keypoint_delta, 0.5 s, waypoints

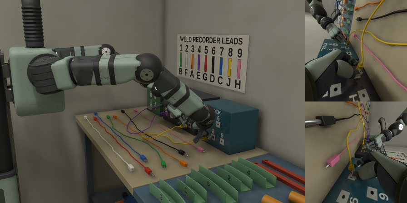R 217 417 1087, 52 78 36, -50 -7 87, 4, tips 13 28 104, 13 50 106, 6 38 54, -8 36 48. L 137 420 1243, 42 89 18, -48 5 88, 2, tips 12 -29 104, 14 -50 106, 5 -38 53, -9 -36 47. Base. Camera 466, 0 24 97, 100 0 0

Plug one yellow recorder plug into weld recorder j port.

R510500499490501511494500502t501506498i501493498m500499500r500500500 L508499505502502492498501500t503486495i502515494m500500500r500500500 B500500500
